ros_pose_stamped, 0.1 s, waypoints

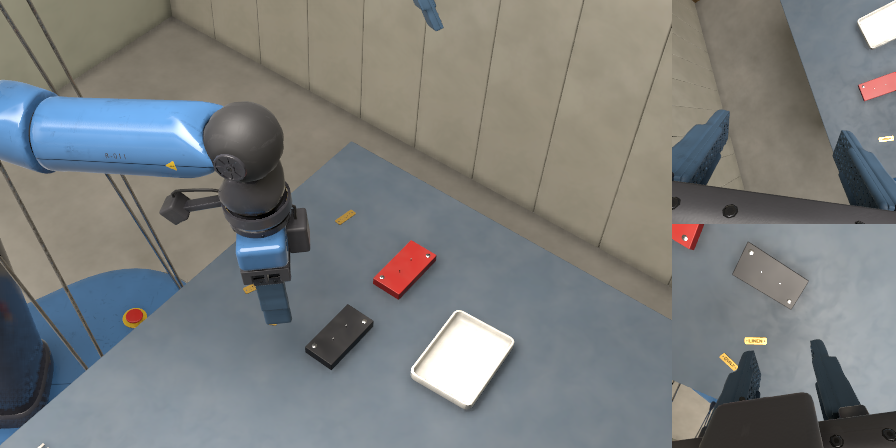R 391 -324 95, 10 -4 -99, 0 -100 4, 48. L 620 -72 303, 43 -27 -86, -88 -32 -34, 94. Camera 425 -960 931, 3 66 -75, 100 -4 0
right_pose: {position: {x: 0.3912, y: -0.3245, z: 0.0951}, orientation: {x: 0.999, y: 0.002, z: 0.049, w: 0.020}}
right_gripper: {position: 0.0480}
left_pose: {position: {x: 0.6202, y: -0.0720, z: 0.3025}, orientation: {x: -0.771, y: 0.580, z: -0.261, w: 0.024}}
left_gripper: {position: 0.0940}

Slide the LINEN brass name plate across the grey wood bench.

right_pose: {position: {x: 0.3920, y: -0.3045, z: 0.0751}, orientation: {x: 0.957, y: 0.288, z: 0.023, w: 0.017}}
left_pose: {position: {x: 0.6200, y: -0.0719, z: 0.3028}, orientation: {x: -0.771, y: 0.580, z: -0.261, w: 0.024}}
